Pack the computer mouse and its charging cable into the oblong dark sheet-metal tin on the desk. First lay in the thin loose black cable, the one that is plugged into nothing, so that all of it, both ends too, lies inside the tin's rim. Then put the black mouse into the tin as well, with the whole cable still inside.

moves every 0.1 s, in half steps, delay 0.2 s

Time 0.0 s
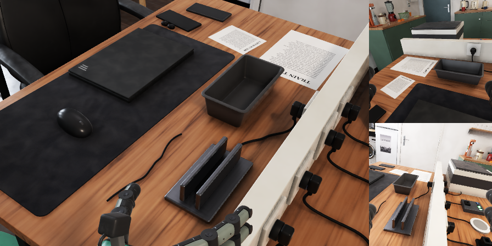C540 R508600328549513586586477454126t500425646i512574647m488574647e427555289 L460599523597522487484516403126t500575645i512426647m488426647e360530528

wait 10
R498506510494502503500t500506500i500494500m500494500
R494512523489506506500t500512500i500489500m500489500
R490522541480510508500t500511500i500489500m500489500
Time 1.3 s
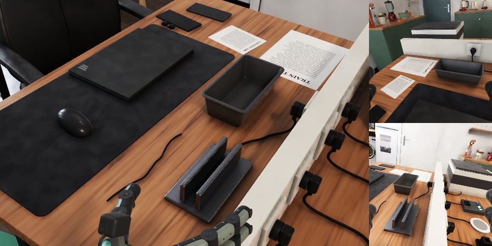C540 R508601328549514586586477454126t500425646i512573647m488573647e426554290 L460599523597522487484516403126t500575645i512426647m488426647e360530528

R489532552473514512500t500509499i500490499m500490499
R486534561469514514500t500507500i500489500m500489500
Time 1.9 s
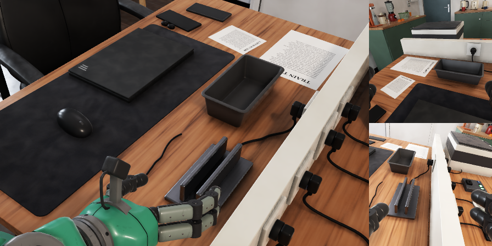C540 R505611344557540572582474449093t500442646i512552647m488552647e417540304 L460599523597522487484516403126t500575645i512426647m488426647e360530528

R488532559467514515500t500508500i500488488m500488488
R489532555467514515500t500509499i500487486m500487486
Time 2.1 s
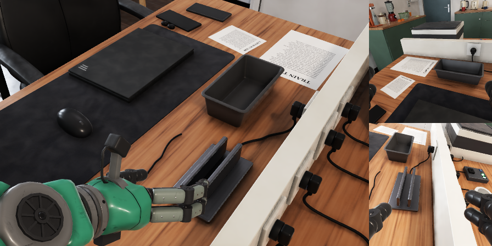C540 R503615350559551563580472448081t500446645i512545646m488545646e416535311 L460599523597522487484516403126t500575645i512426647m488426647e360530528

R488532554467516515500t500509495i500489490m500489490
R488532554467516515500t500509491i500490495m500490495
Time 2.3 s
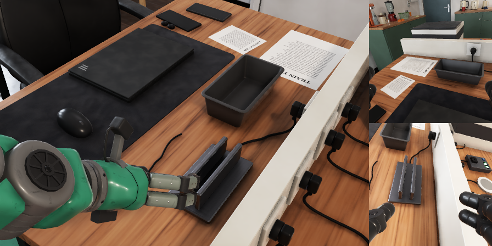C540 R502619356559561553579470447068t500451646i512536638m488536638e416531320 L460599523597522487484516403126t500575645i512426647m488426647e360530528

R489530552467514515500t500509488i500491498m500491498
R489530552469514517500t500511488i500494499m500494499
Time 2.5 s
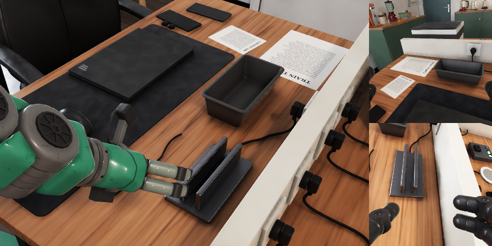C540 R501623361559569542577468445055t500457643i512530632m488530632e417527329 L460599523597522487484516403126t500575645i512426647m488426647e360530528

R491532551469514517500t500510492i500495499m500495499
R492536561474510519500t500508496m500496500
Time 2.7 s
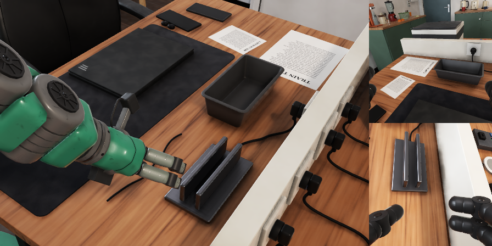C540 R499626367557576531576465446043t500464635i512524631m488524631e421523342 L460599523597522487484516403126t500575645i512426647m488426647e360530528

R488544576481504527500t500506499i500497500
R488550582484500532500t500505500e568502679
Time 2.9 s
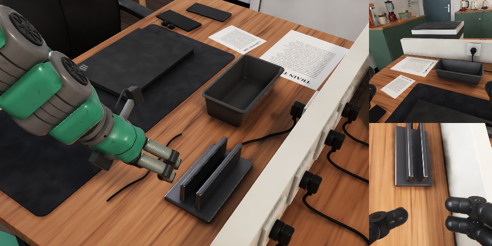C540 R498630372553582520576464446034t500470630i512522630m488522630e426520357 L460599523597522487484516403126t500575645i512426647m488426647e360530528

R488554582487498532500t500503500i500501500m500500499e561520669
R486562580490498530500t500504499i500499499m500498499e553540652
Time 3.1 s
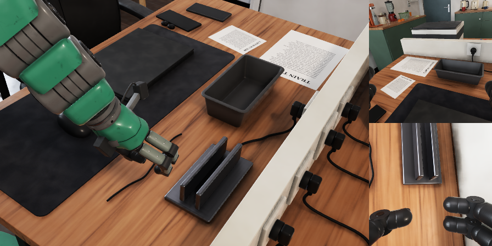C540 R497635380544588514579469447029t500474629i512521630m488520631e433520376 L460599523597522487484516403126t500575645i512426647m488426647e360530528

R485568579493498530500t500502500i500500501m500501500e546554636
R488572576493498530500i500499500m500499500e546566622
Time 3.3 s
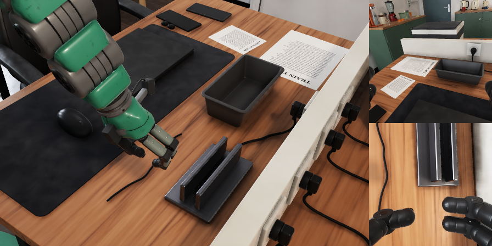C540 R495641389534594510582476449027t500476629i512521630m488520630e439524393 L460599523597522487484516403126t500575645i512426647m488426647e360530528

R491578568493496530500t500504499i500496499m500497499
R492574552493496527500t500501500i500499500m500500501
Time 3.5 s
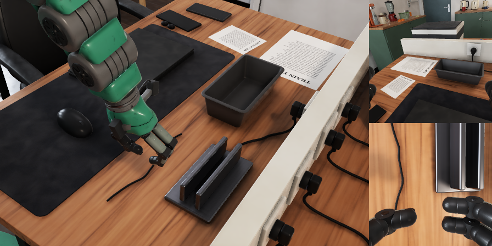C540 R493648397523597507585483450025t500477629i512520630m488519630e444531407 L460599523597522487484516403126t500575645i512426647m488426647e360530528

R495566535494498523500t500501501i500501501m500501501
R495552521496500518500i500502501
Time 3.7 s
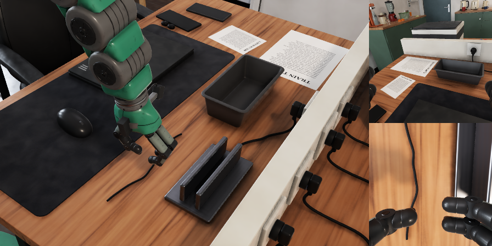C540 R492657404513599503587491452022t500479629i512519630m488518630e448540417 L460599523597522487484516403126t500575645i512426647m488426647e360530528

R500538511498500513500
R501520504501500507500
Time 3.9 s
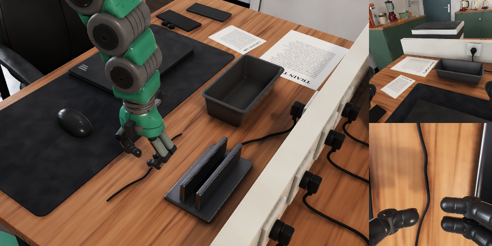C540 R491664407505600500588496452023t500479629i512519631m488519631e451546421 L460599523597522487484516403126t500575645i512426647m488426647e360530528

hold
hold
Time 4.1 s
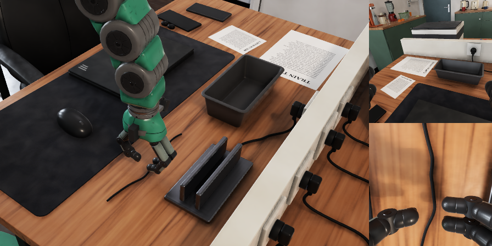C540 R491667408500600499588500452023t500479630i512520631m488519631e454548421 L460599523597522487484516403126t500575645i512426647m488426647e360530528

hold
R500500500
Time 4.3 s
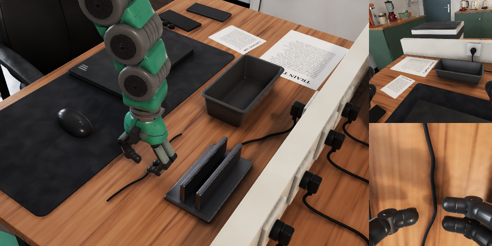C540 R491667408500600500588500452024t500479630i512520631m488520631e454548421 L460599523597522487484516403126t500575645i512426647m488426647e360530528

hold
R501502499
